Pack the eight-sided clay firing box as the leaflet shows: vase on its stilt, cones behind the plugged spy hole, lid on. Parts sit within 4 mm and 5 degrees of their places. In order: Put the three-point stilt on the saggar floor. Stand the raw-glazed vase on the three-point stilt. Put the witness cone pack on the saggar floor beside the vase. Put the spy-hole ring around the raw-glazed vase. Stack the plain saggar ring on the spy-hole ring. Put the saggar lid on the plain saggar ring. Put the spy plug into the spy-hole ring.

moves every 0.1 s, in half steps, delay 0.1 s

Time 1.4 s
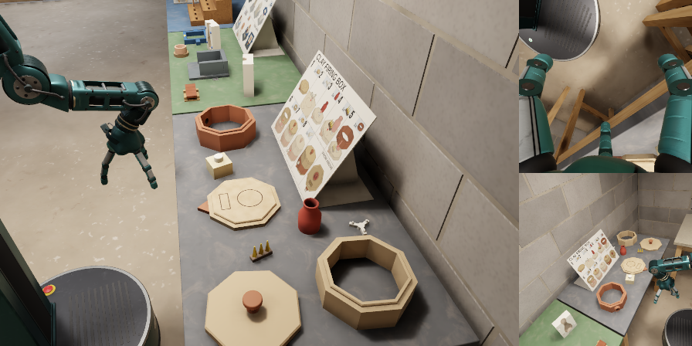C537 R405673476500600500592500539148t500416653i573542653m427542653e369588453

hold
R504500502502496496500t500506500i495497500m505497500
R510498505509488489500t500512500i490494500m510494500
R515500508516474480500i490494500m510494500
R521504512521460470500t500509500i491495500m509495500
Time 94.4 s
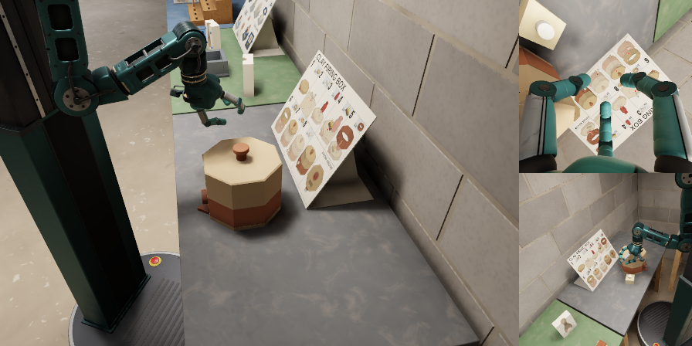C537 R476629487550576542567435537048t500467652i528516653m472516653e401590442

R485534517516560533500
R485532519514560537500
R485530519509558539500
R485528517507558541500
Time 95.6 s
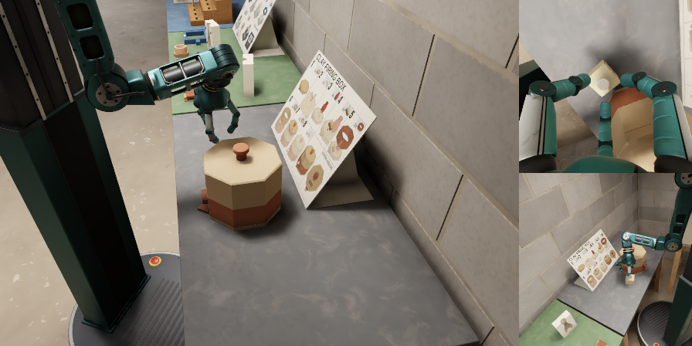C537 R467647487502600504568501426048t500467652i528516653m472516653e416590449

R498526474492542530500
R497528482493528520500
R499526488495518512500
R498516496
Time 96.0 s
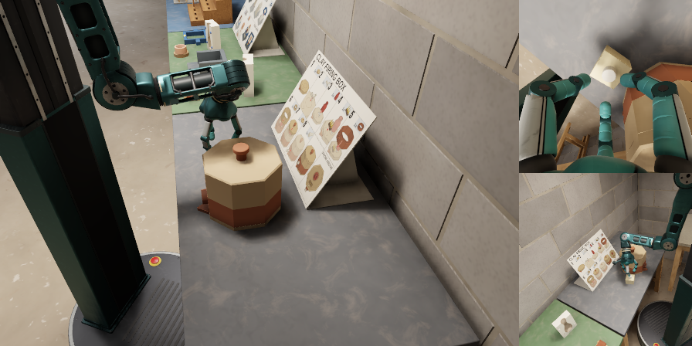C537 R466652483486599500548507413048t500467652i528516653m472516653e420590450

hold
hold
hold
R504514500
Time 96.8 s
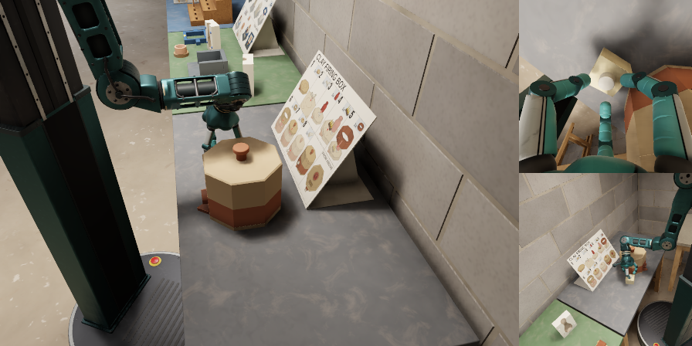C537 R467659483486599500548507412048t500467652i528516653m472516653e422590450

R500520500
R500510500
hold
hold
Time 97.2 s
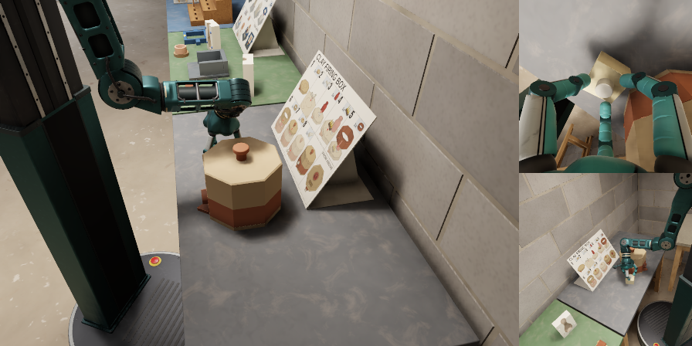C537 R468662483487599500548506412047t500467652i527516652m472516653e422590450

Rt500502500i498499500m503498499
Rt500505500i496498500m505497499
hold
Rt500504500m504498500
Rt500504500i497498500m503498500
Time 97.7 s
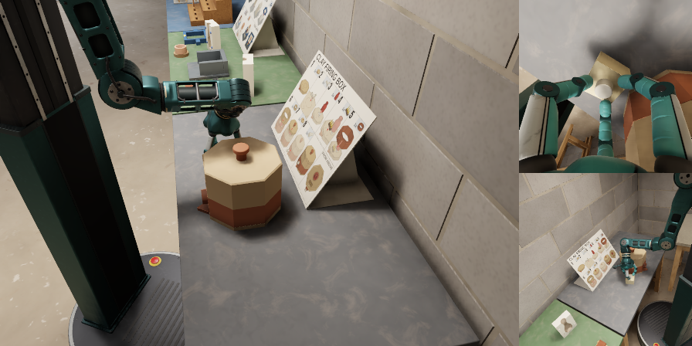C537 R468662483487599500548506412038t500472652i524514652m477513652e422590450

Rt500504501i497498501m503498501
Rt500504500m504498500
Rt500505500i497498501m504498500
Rt500506500i496498501m505497500
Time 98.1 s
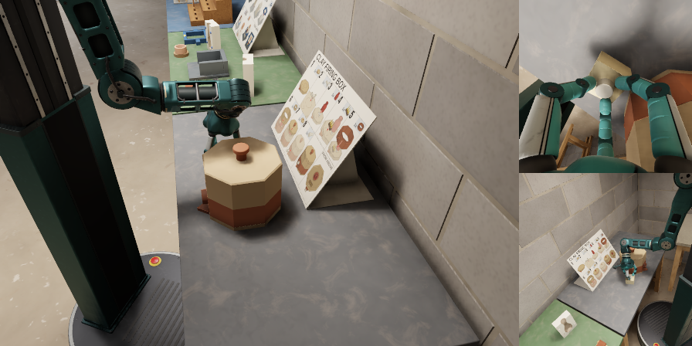C537 R467662483486599500548507412029t500477653i520512652m481511652e422590450

Rt500505500i496498500
Rt500501500i496497500m502499500
Rt500502499i498499499m502499499
Rt500507497i493496497m508495496
Rt500512494i487493493m514492492
Rt500514493i484491491m517490490
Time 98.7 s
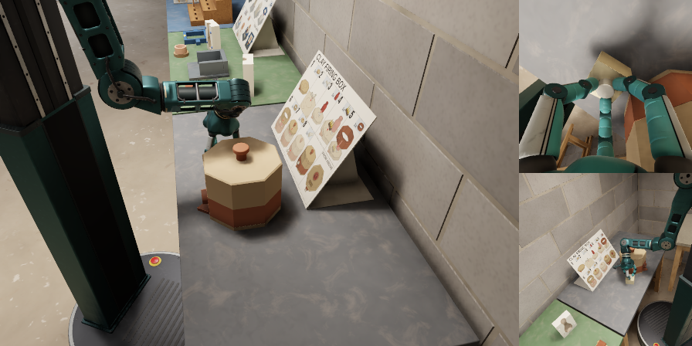C537 R467662483486599500548507412022t500481653i517510652m483510652e422590450

hold
hold
R498482500t500513495
R498464500
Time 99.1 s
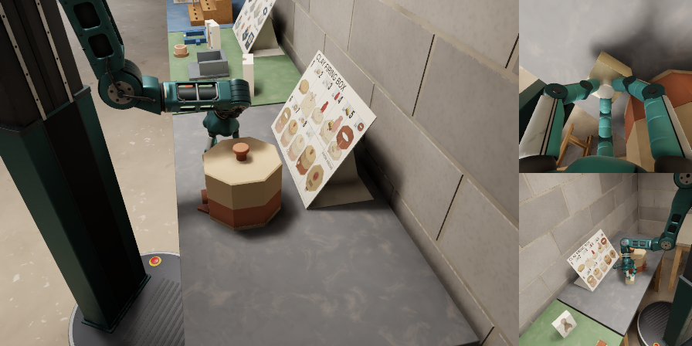C537 R467662483486599500548507412021t500482652i517510652m484509652e422590450

R498452500
R498450500
R498458500498500500500
R500470500
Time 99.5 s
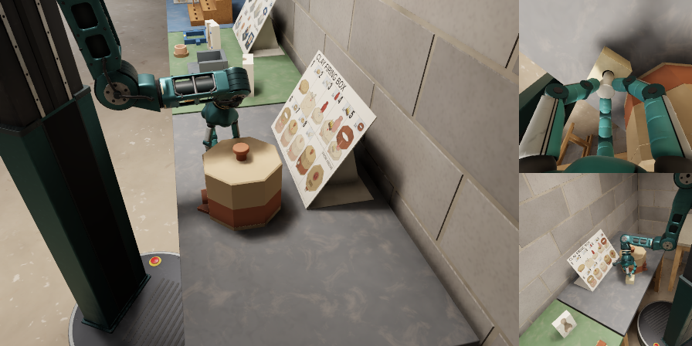C537 R467652483487599500548506412021t500482652i517510652m484509652e420590450

R500484500
R500494500
hold
hold
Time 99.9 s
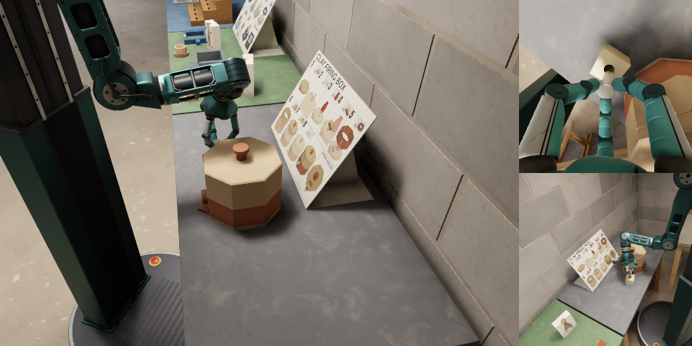C537 R467649483486599499548506412021t500482652i517510652m484509652e420590449

R500478498502500496500
R504454496507500490500
R517430489518500475500
R531416480529500460500
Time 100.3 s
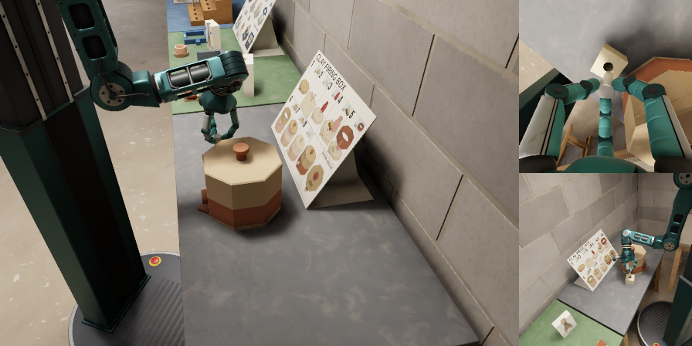C537 R468641482495600505548507413021t500482652i517510652m484509652e416590448

R540412469534502446500
R545416455530504440500
R546426439520506437500
R545434425508508438500
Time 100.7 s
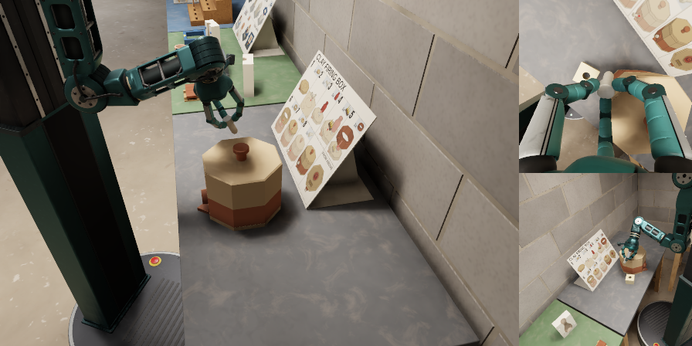C537 R478624474535591524549505413021t500482652i517510652m484509652e404590448

R538450412498512446500
R531466400489514453500
R521486393480514465500
R511502387476514474500
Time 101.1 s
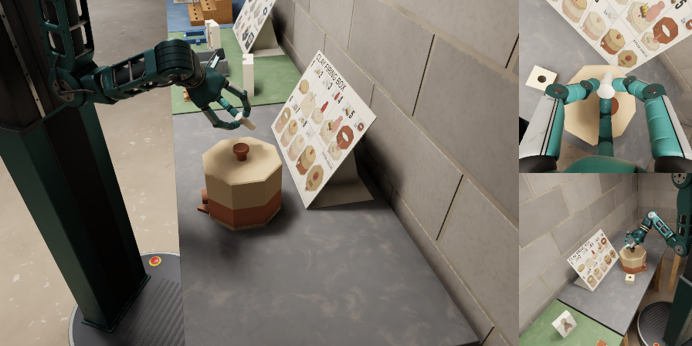C537 R485615454564575516540485410021t500482652i517510652m484509652e397589453

R499516386473514482500
R487526389473512486500
R475536394471506490500
R466542400470500494500
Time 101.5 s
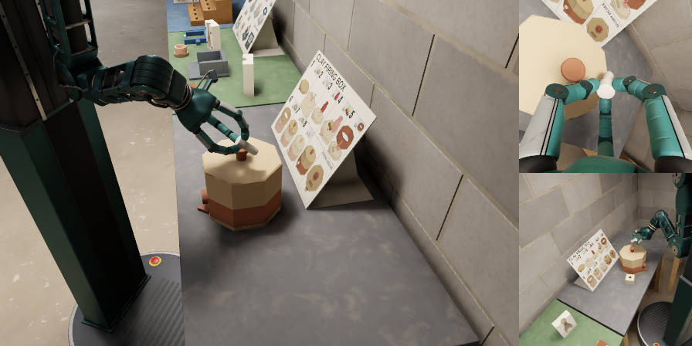C537 R483620431573569498531464412021t500482652i517510652m484509652e398589459

R458550413470492496500
R451556429472484496500
R445560450476478494500
R444560470482474493500
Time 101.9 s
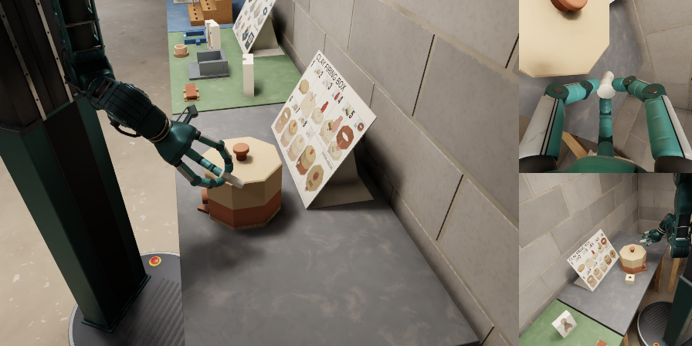C537 R474630416576564494538448424021t500482652i517510652m484509652e403589463

R441562490489472491500
R437564506495472490500
R437566520503478484500
R434566528511484479500
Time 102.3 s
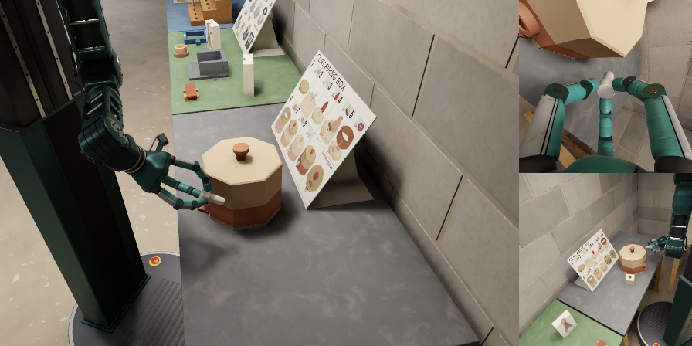C537 R461642417582556506546441434021t500482652i517510652m484509652e408588465

R432570536518492475500
R433570544524498471500t500513493m515491492
R434564552528500470500
R438550556530498470500
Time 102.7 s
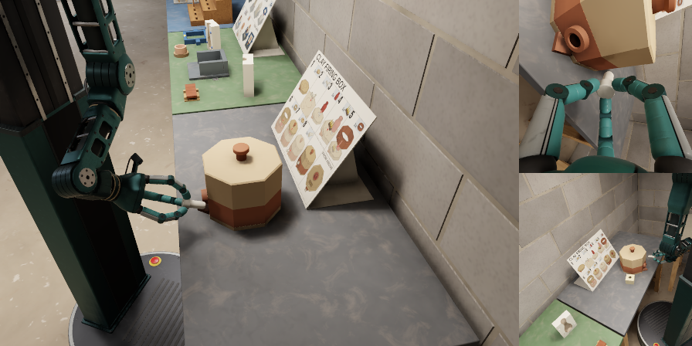C537 R448656426592536516535443426021t500482652i517510652m484509652e414590458

R452530559528496472500
R468510556524494473500
R491500544517494481500
R508496529511496489500
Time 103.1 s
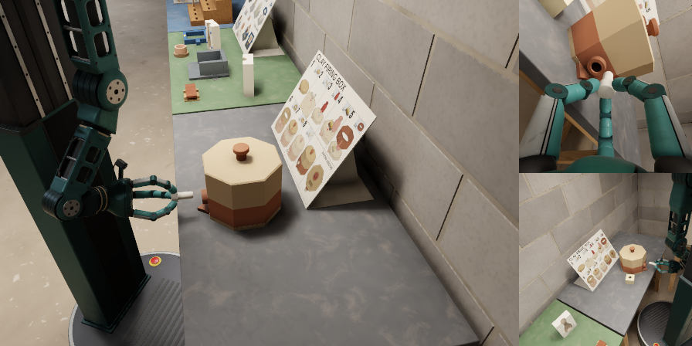C537 R441658437597513522526449418021t500482652i517510652m484509652e411590446

R511498515
hold
R500500500500498502500
R500500500
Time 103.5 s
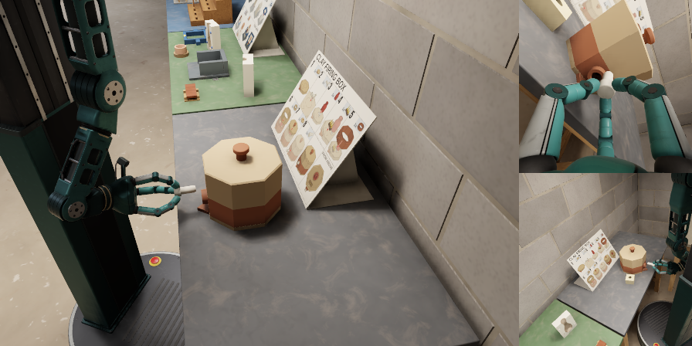C537 R443658439596512524526450417021t500482652i517510652m484509652e411590446

hold
hold
hold
R500504500
R500518500e498516496
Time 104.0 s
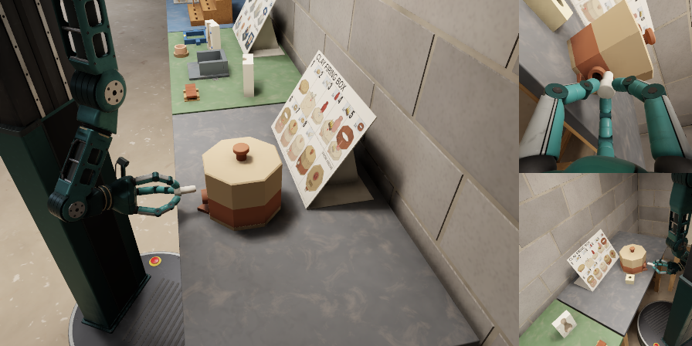C537 R443658439596512524527450417021t500482652i517510652m484509652e411590446

R500532498e500534498
R500538498e502542502
R500530500e502534502
Re500518502
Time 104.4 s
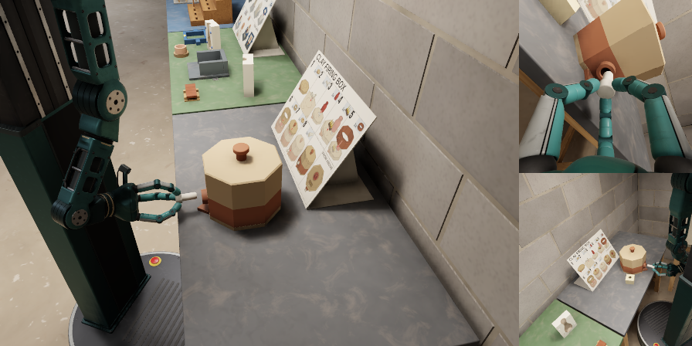C537 R443665439596512524527451417021t500482652i517510652m484509652e411597446

hold
R500500500
hold
hold
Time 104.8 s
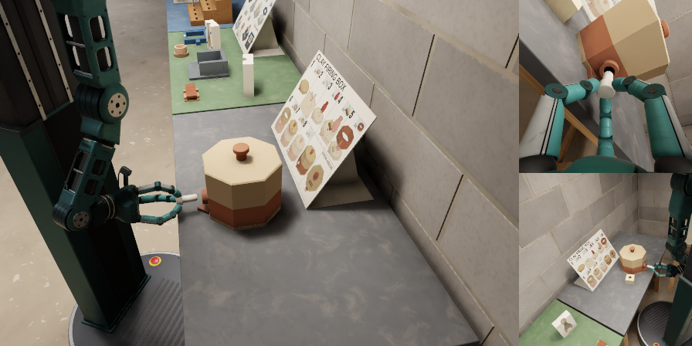C537 R443665439596512524527450417021t500482652i517510652m484509652e411598446

R506502502500502498500
R514502507500504496500
R518502507
R518502505500502498500
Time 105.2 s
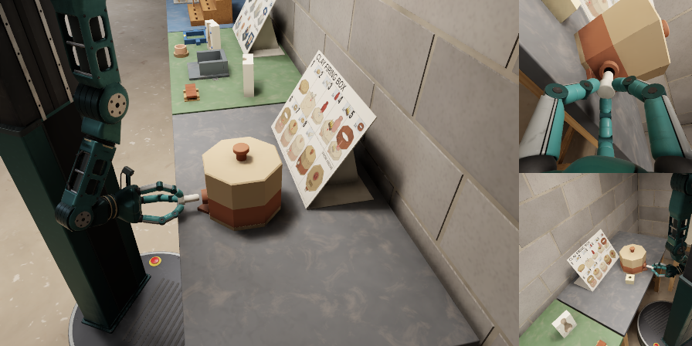C537 R445666439597510522524450417021t500482652i517510652m484509652e411598446

R518500505500502500500
R520500505t500513494i484492492
R524500506
R526500504i484492492
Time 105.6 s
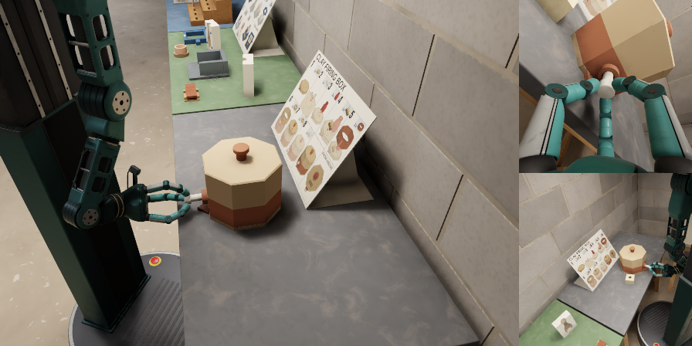C537 R450666440597510522524450417021t500482652i517510652m484509652e412598449

R528500506i484492492
R526500506i484492492
R520498505i484492492
R514498503i484492492
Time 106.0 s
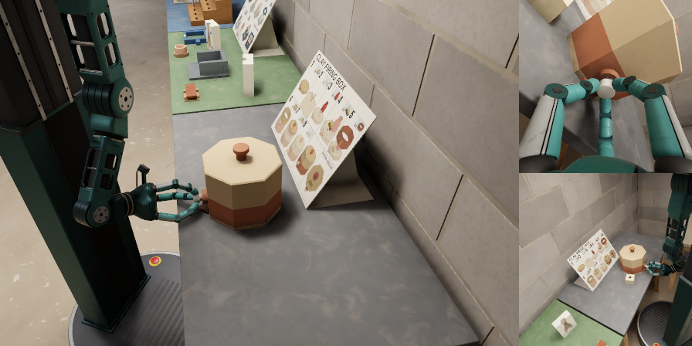C537 R454666441597510522524450417021t500482652i517510652m484509652e413598451

R508500501i484492492
R504500500i484492492
Ri484492491
Ri484492492
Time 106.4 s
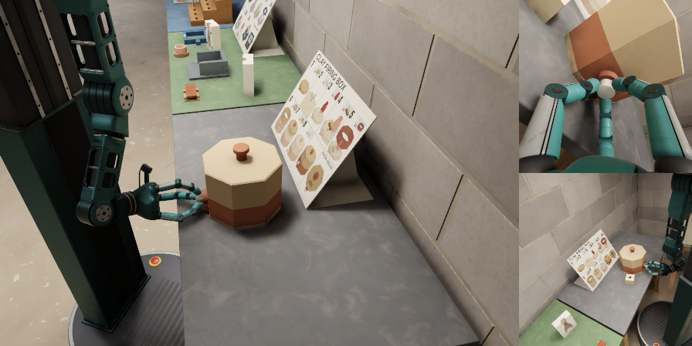C537 R455666441597510521524450417021t500482652i517510652m484509652e413598452

Rt500510496i488494494m512493494
Rt500503499i496498499m504498499
Rt500499500i501500500m499500500
Rt500499500i501501500m499501500
Rt500498500i502501500m499501500
Rt500498500i502501500m498501500
Rt500494499i506503500m495503499
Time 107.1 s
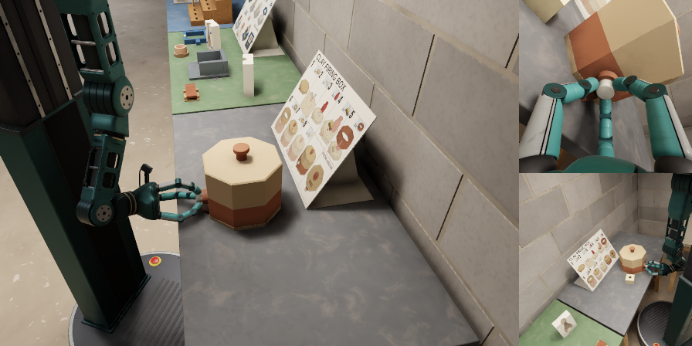C537 R455666442597510521523450417026t500479652i518510652m481511652e413598452

Rt500489500i512507501m489506500
Rt500487500i517510501m489506500
Ri511506501
Ri504502500
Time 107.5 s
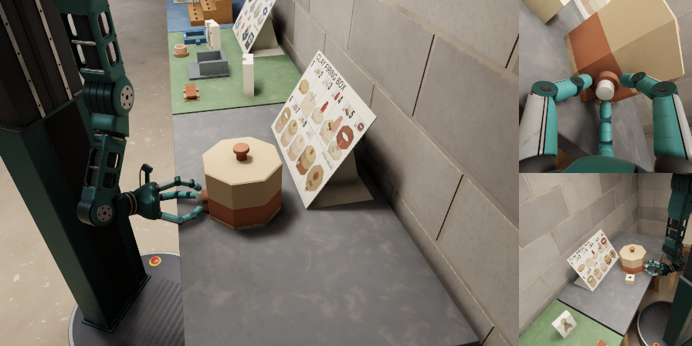C537 R456666442597510521524450417053t500466652i532518653m471517652e413598452

hold
Ri498499500
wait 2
R482500497
R462498492
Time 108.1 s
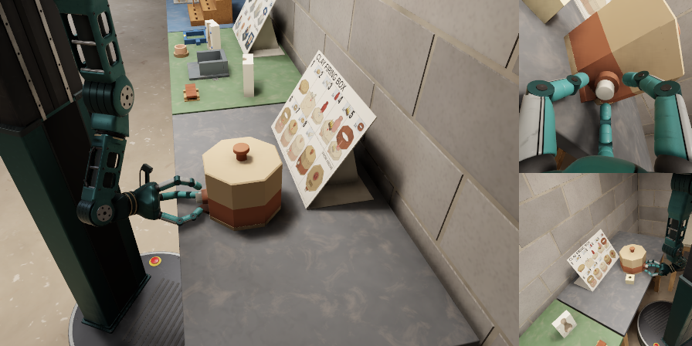C537 R454666442597510522524450417054t500465652i531518653m470518652e413598452

R437496484
R419494483
R415494482
R425496485
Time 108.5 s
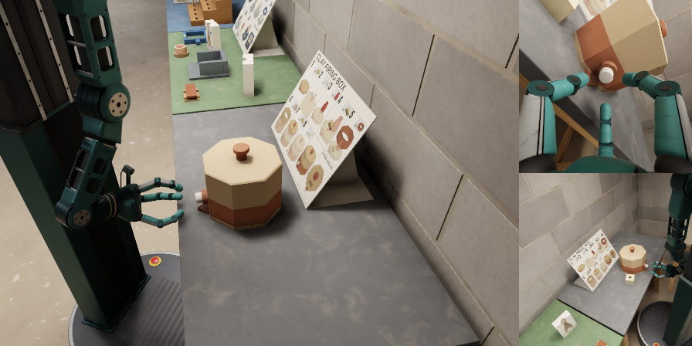C537 R440665438597510521523450416054t500465652i530518653m470518652e410598445

R445498488
R462500492
R482500497
hold
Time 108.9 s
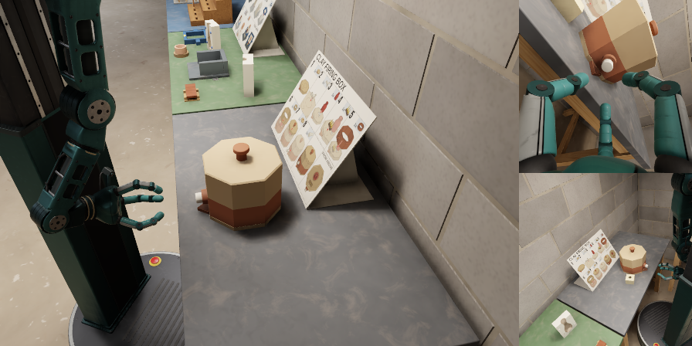C537 R431665437597510521523450416054t500465652i530518653m470518652e405597439

R500500500
hold
hold
hold
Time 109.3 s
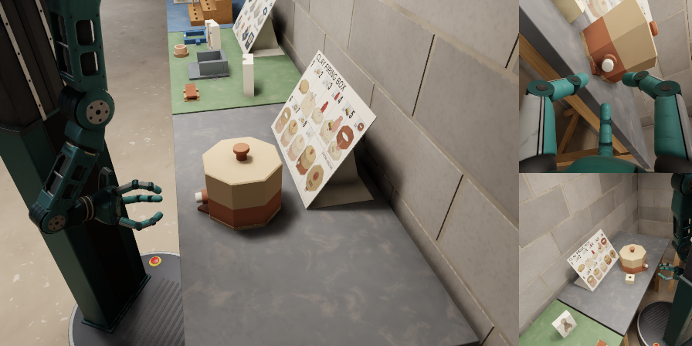C537 R431665437597510521523450417054t500465652i530518653m470518652e405597439

hold
hold
hold
hold
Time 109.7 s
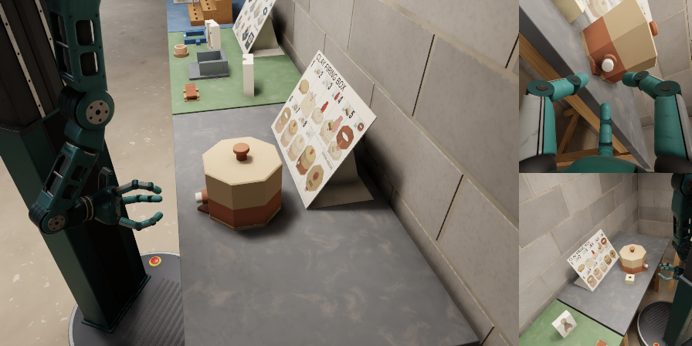C537 R431665437597510521524450417054t500465652i530518653m470518652e405597439

done
